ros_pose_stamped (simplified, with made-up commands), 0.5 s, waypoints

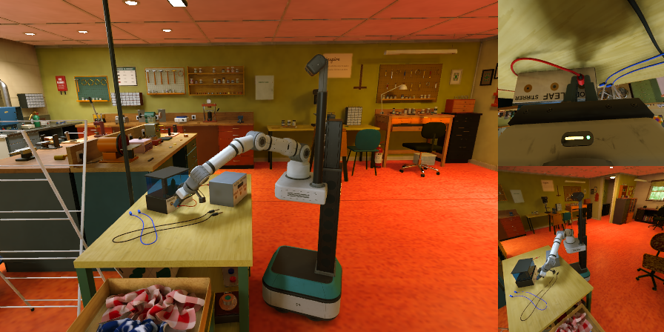R 543 637 53, 66 -9 -74, 13 99 -1, 12. Base. Camera -207 1676 569, 33 -91 -26, -94 -34 -1
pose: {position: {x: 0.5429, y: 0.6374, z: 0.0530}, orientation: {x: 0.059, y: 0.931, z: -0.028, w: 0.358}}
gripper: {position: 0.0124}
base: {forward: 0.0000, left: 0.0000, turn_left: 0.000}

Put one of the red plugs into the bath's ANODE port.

pose: {position: {x: 0.5712, y: 0.6334, z: 0.0508}, orientation: {x: 0.062, y: 0.930, z: -0.029, w: 0.361}}
gripper: {position: 0.0000}
base: {forward: -0.0001, left: -0.0001, turn_left: 0.001}
